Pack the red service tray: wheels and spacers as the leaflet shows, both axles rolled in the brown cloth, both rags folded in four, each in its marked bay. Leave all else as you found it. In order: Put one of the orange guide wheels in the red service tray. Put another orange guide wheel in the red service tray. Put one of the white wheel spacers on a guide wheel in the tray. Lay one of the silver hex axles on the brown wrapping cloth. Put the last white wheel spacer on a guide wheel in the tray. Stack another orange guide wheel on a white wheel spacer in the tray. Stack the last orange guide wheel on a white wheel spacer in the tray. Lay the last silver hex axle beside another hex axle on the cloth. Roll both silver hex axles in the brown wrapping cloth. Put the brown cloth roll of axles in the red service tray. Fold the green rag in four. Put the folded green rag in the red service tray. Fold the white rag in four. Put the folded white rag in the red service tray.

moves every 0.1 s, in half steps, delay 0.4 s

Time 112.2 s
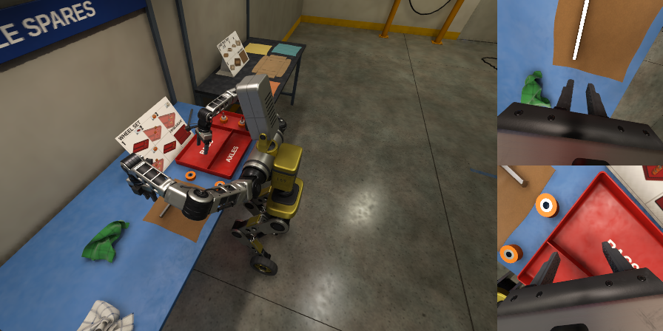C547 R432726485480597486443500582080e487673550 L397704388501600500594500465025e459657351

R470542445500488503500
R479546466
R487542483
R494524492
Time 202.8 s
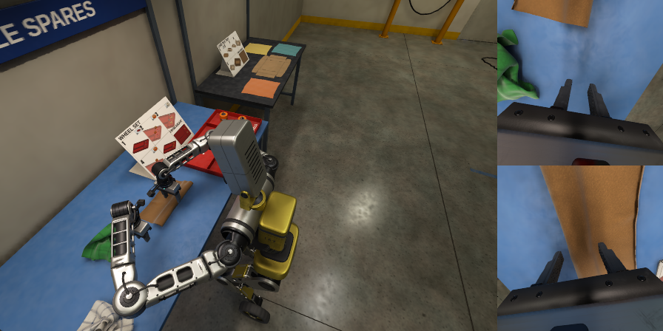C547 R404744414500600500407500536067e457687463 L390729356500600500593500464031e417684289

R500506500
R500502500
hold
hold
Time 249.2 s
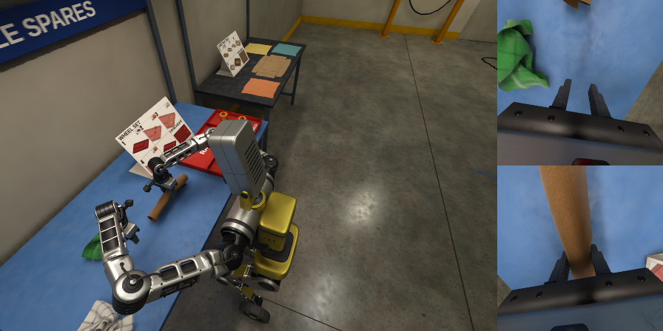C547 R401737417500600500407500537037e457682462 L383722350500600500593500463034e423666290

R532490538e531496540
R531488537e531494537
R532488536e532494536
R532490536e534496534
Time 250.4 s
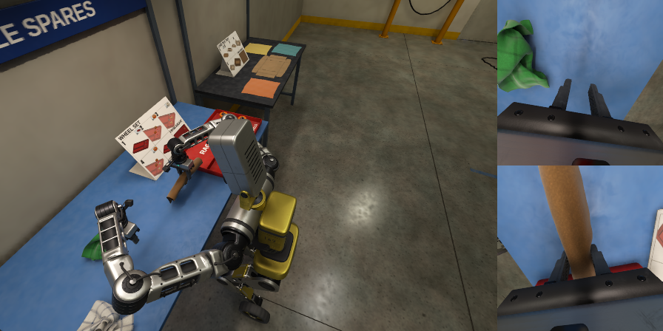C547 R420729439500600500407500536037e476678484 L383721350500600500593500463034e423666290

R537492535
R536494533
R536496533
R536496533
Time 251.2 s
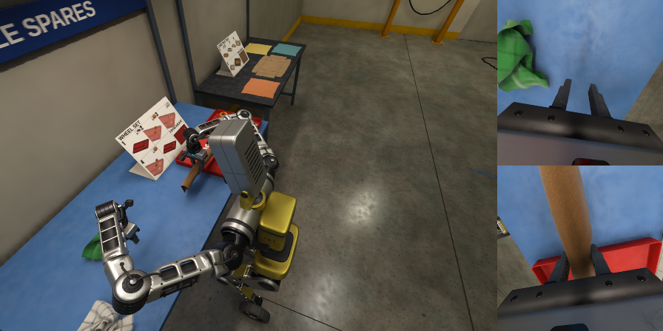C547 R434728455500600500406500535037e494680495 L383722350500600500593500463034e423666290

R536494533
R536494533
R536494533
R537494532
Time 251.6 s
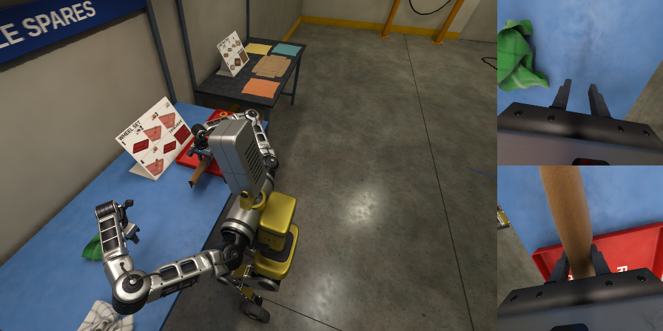C547 R442728462500600500407500536037e504682499 L383722350500600500593500463034e423666290

R537496532
R536496533
R536496533
R537494532
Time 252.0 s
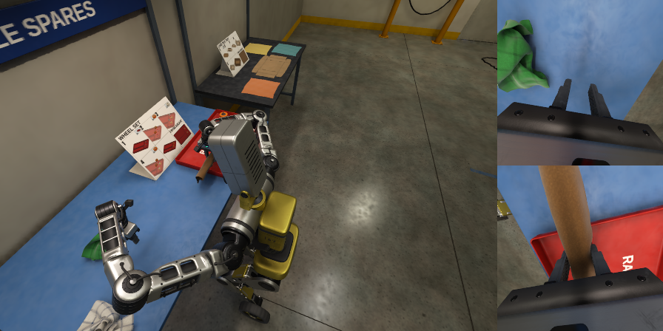C547 R450728470500600500406500535037e514685502 L383722350500600500593500463034e423666290

R537494532
R536494533
R536496533
R536498533
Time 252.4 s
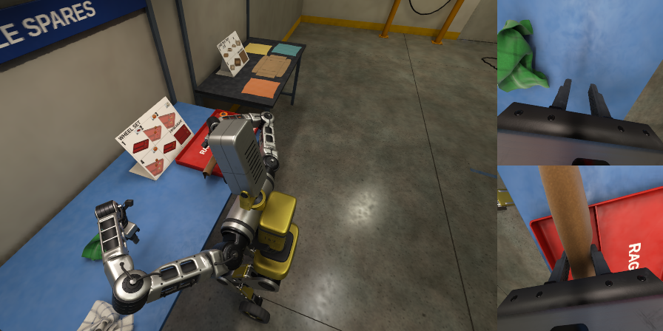C547 R458728477500600500406500535037e524688502 L383722350500600500593500463034e423666290

R537500532
R536502533
R536504533
R536504533
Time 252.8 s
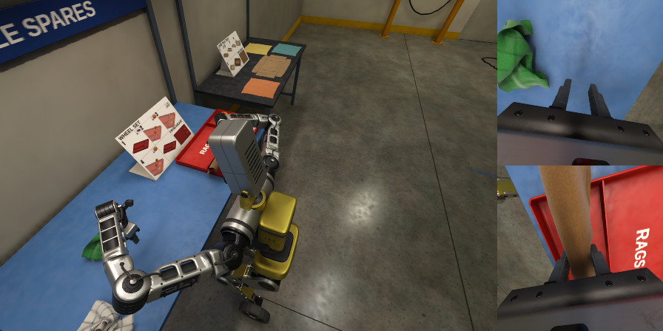C547 R466728484500600500407500535037e534692502 L383722350500600500593500463034e423666290

R534504532
R533504530
R529510528
R521518524
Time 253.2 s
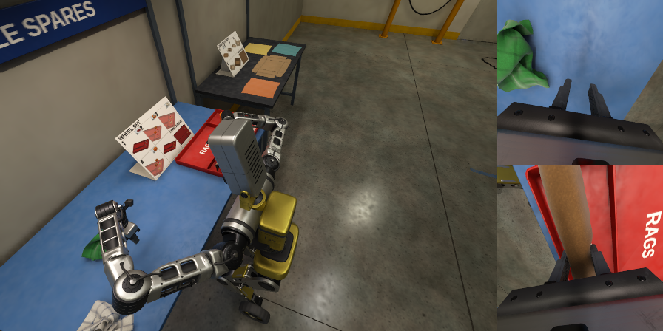C547 R474729492500600499406500535037e542695500 L383722350500600500593500463034e423666290

R506528518
R494534512
R485536509
R475532510501500502500
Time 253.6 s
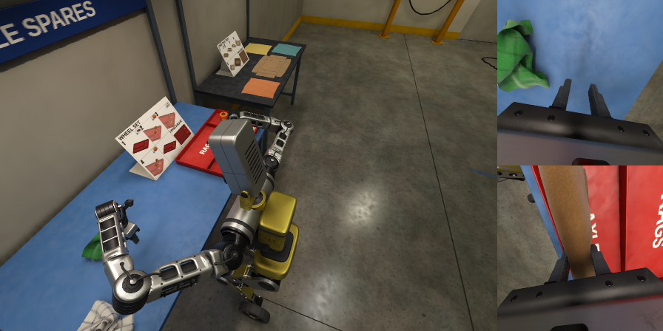C547 R481732499500600499406500535037e550698498 L383721350500600500593500463034e423666290

R470530510
R469526512
R475520510
R481512505
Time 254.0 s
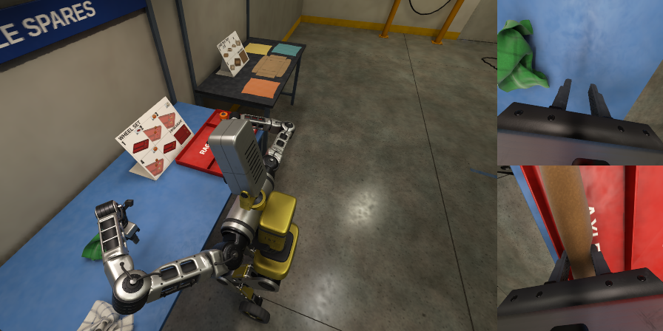C547 R481739502500600499407500535037e551699497 L383721350500600500593500463034e423666290

hold
R497496500
hold
hold
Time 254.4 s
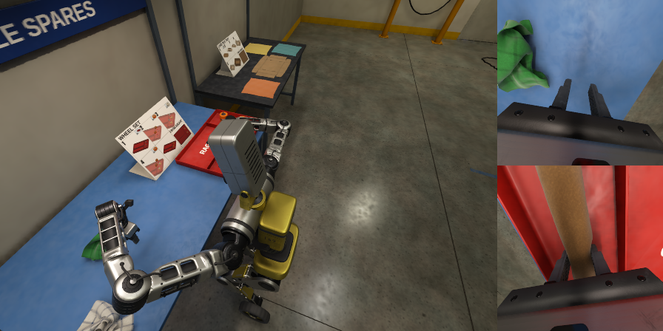C547 R474747505500600500407500536037e546698499 L383722350500600500593500463034e423666290

R500496500
R500500500
R498502501
R498504501
R497504500
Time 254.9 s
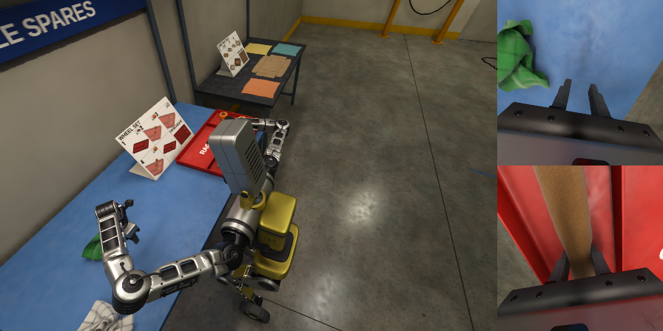C547 R473748505500600500407500536037e545698499 L383721350500600500593500463034e423666290

R497504500
R498502501
hold
R500496500
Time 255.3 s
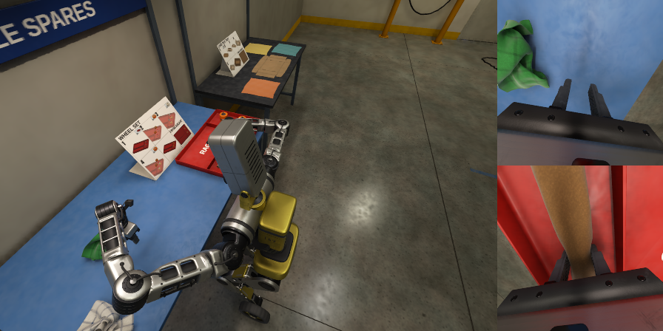C547 R473749505500600500407500536037e545698499 L383721350500600500593500463034e423666290

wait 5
R500500500500500500536
hold
hold
R502502499
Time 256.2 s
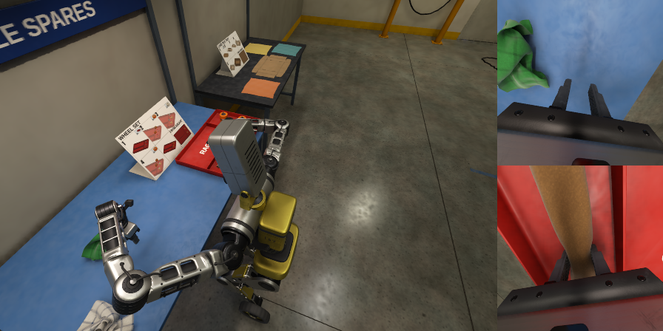C547 R472750505500600500407500535037e544698500 L383722350500600500593500463034e423666290

hold
hold
R500482500
R500460500
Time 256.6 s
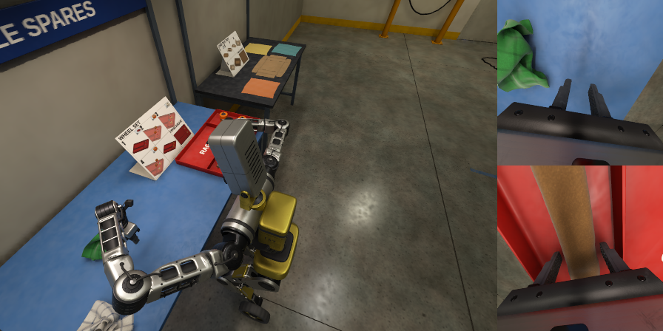C547 R472750505500600500407500535073e544698500 L383721350500600500593500463034e423666290

R499442498
R494432495
R479436486
R466448473
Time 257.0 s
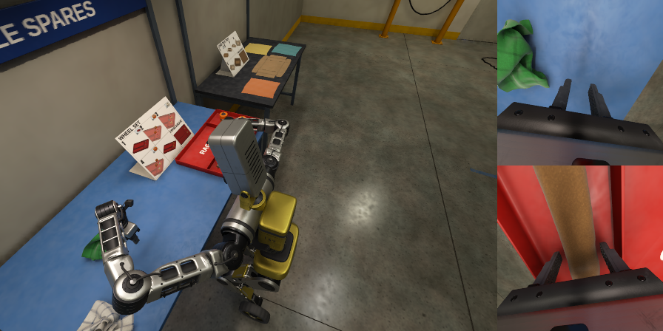C547 R472748505500600500407500535073e545698500 L383722350500600500593500463034e423666290

R455456464
R448460459
R446462456
R448464459
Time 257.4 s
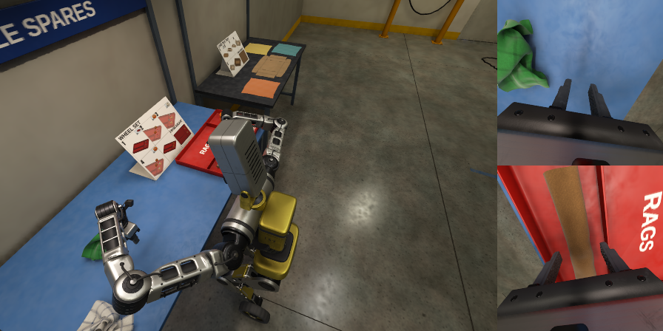C547 R469734503499600500406500535073e541696500 L383721350500600500593500463034e423666290

R460470468
R473480478e466482498
R486492488500500500500e483484498
R495498496e494494499
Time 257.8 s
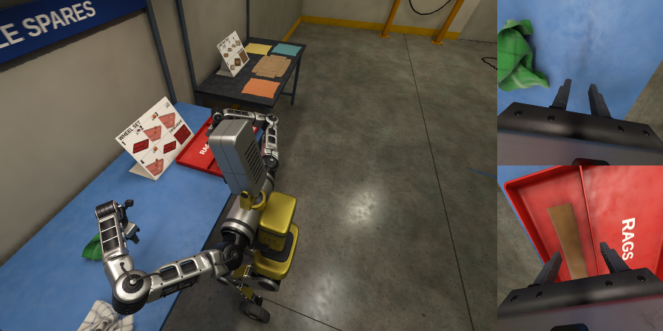C547 R458725494500600500406500535073e529692502 L383722350500600500593500463034e423666290

R500500500500500500500
hold
B501500500
B510500500
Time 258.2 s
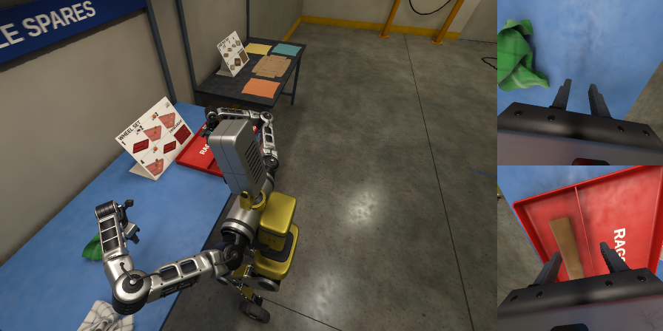C547 R453722490500600500407500536073e521688502 L383722350500600500593500463034e423666290

B524500500
B538500500
B544500500
B541500500
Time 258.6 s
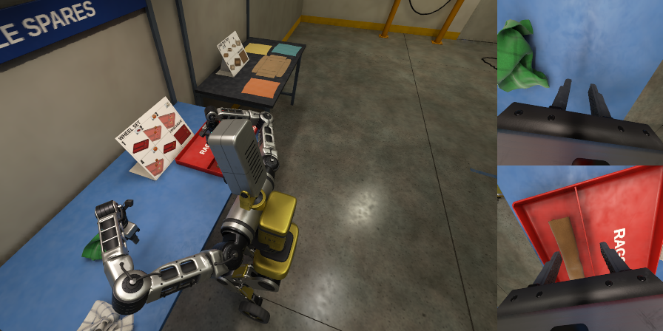C547 R453721490500600500407500536073e521688503 L383721350500600500593500463034e423666290

B528500500
hold
hold
R502498496500500500460 L503498498500500500506 B500500500
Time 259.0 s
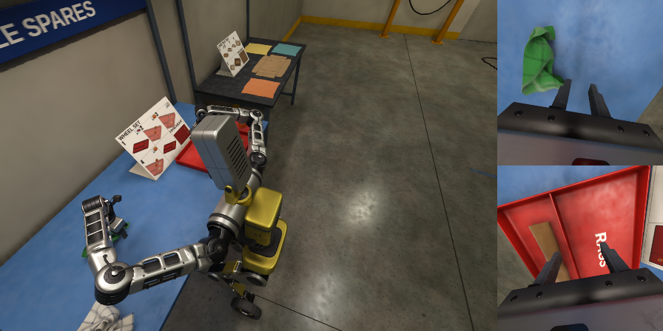C547 R438722496500600500407500535073e508688508 L367722356500600500593500463034e410666295

R489500483500500500460 L493502498502500499500
R478502464500500500470 L485506497503500500500
R473498442 L484502489506500501500
R466498430 L480502487507500500500
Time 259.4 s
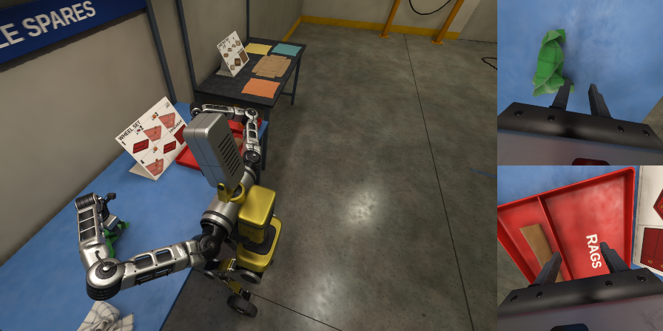C547 R434721497500600500407500536073e501688510 L363721358500600500593500463036e403666298

R460500425 L475506487506500498500
R460500425 L475506487507500500500
R461500424e438480482 L477504487507500500500
R461500424 L477504487507500500500
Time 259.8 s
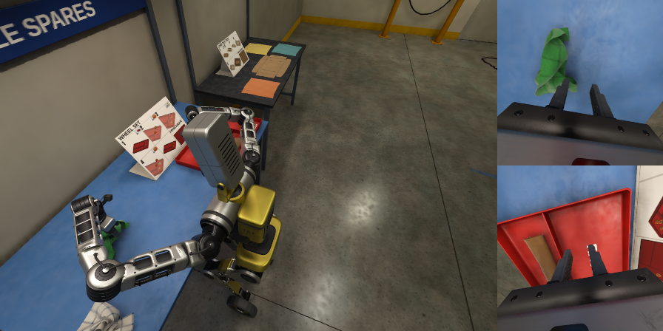C547 R428721488500600500407500536031e495687510 L360722357500600503593501463040e403667297

R460498425 L476504488507500500500
R461500426 L477504490507500500500
R460500425 L477504490507500500500
R460500425 L477504487507500500500
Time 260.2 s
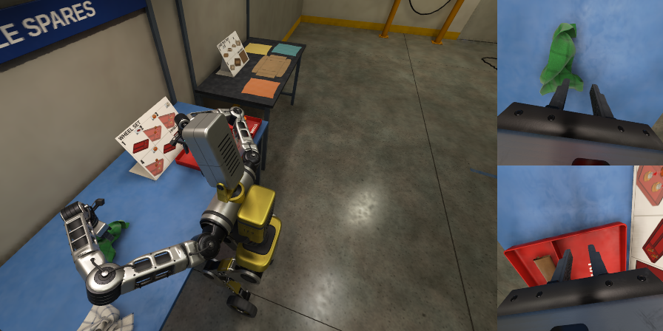C547 R419721471500600500407500536031e482683507 L354723354501600508593502463040e402670296

R458500426 L476504486
R457504427498500501500e443484456 L476504488504500499500
R452510431492500503500 L477504490507500500500
R448512432486500505500 L477504487507500500500
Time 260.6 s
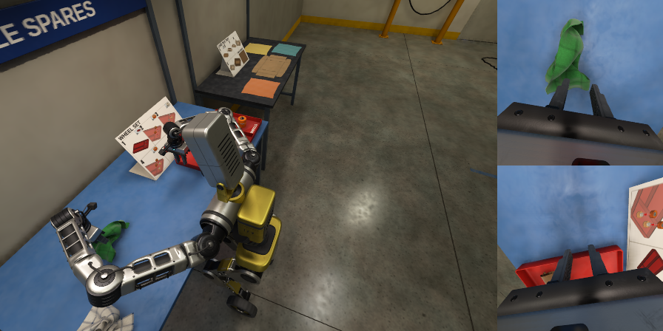C547 R411721455501600500407500536031e467680501 L349724352502599514593504463040e402672295

R444516434485500507500 L477506487507500500500
R443518436485500507500 L476506488507500500500
R443518436485500507500 L476504488507500500500
R443518436485500507500 L476504488507502500500
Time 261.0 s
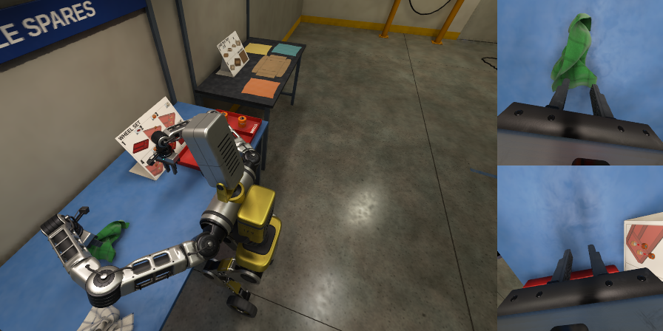C547 R401723439499600497407501536031e454678491 L344725349502598519593505463040e401674295

R441518437485500507500 L476504488507500500500
R441518437485500507500 L477504487506500498500
R443520436485500507500 L477504487507500500500
R443518436485502507500 L476504488507500500500
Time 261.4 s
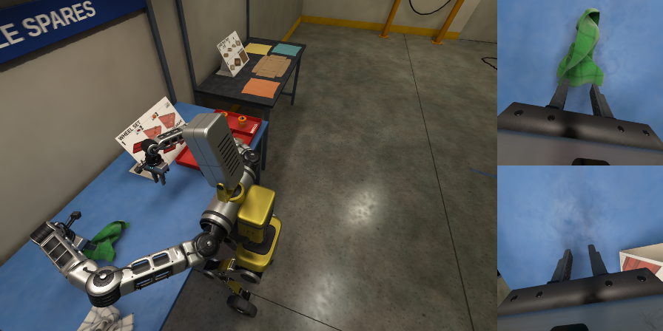C547 R388726425495599486407501536031e445682482 L339726346503597524593506463040e400676296

R441518437486502508500 L476504488507500500500
R441518437486500508500 L477504490504500499500
R441518437485500507500 L477504487504500499500
R444516440485500507500 L477504487507500500500
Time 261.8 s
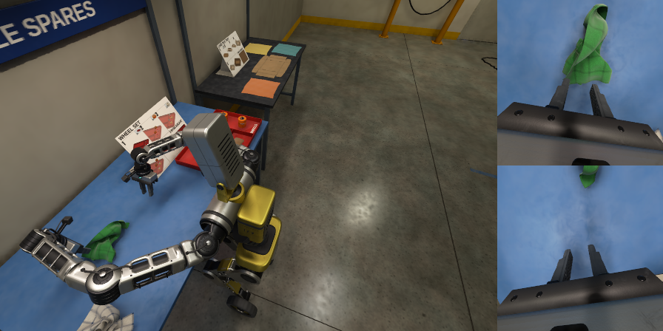C547 R376731410491596475407501536031e436686472 L334727343504596529593507464040e398678298

R456514453488500507500 L481504489
R470510468491500505500 L488502494503500500500
R485504484
R495500494
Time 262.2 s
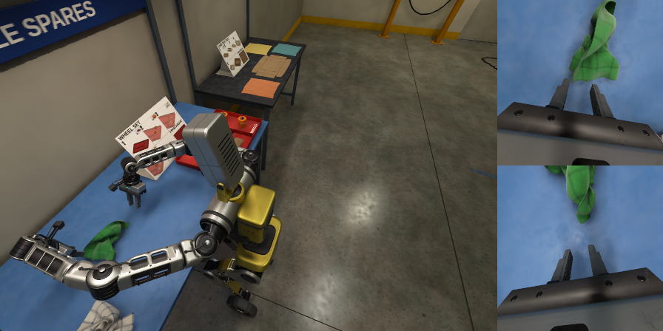C547 R363735396487592464407501536031e430691458 L329728341505594534593508464040e395680301

L500500500500500500500
hold
L500502500500500500497
L500512503
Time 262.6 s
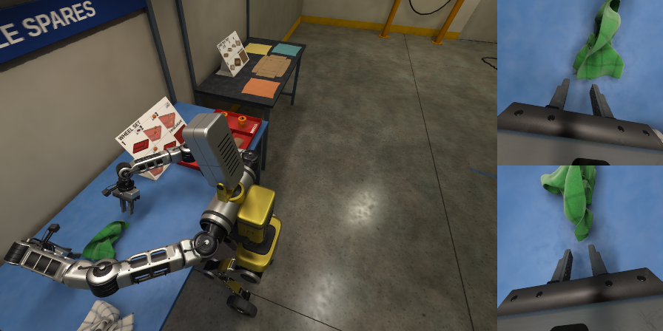C547 R358736390485590459407501536031e428694449 L326728340505593536593509464040e394681303

L502526506
L503538510
L503546513
L504550515e499510498
L505548514
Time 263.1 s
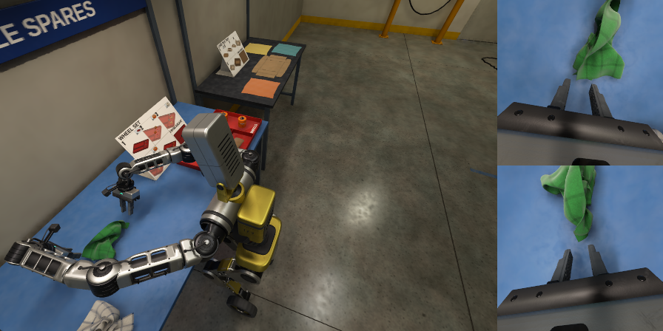C547 R357736390485590459407501536031e428694449 L326729340505593536593509464037e394682303

L503536510
L502526506
L501512504
hold
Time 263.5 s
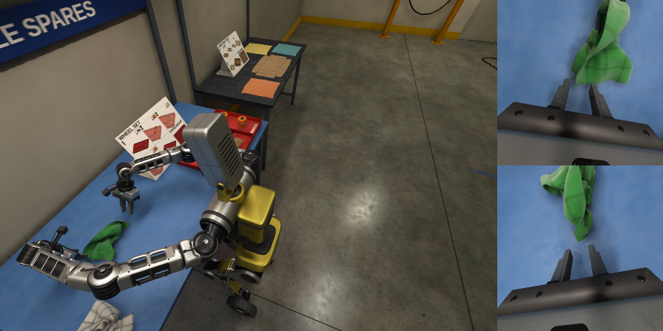C547 R357736390485590459407501536031e428694449 L327739343505593536593509464037e394685302

hold
L501506502499500498497
L504510505499500498496
L504508505500500500497
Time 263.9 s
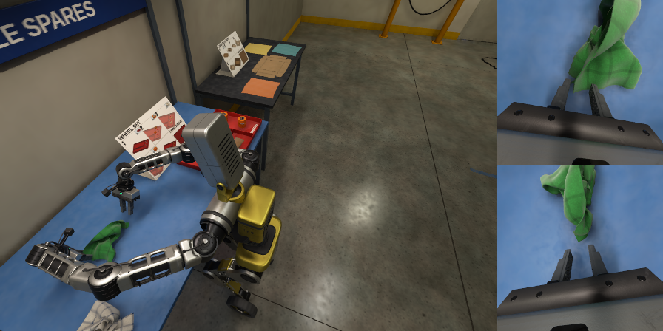C547 R357736390485590459407501536031e428694449 L328745344505593536593509464037e393686302

L503502500
L500500497500500500497
hold
L500500500502500499497
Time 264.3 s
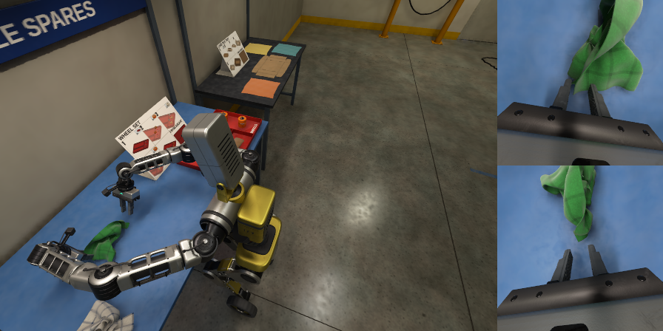C547 R357736390485590459407501536031e428694449 L328746345505593535593508464031e393687302

hold
L500500500500500500497
hold
L500500500500500500497
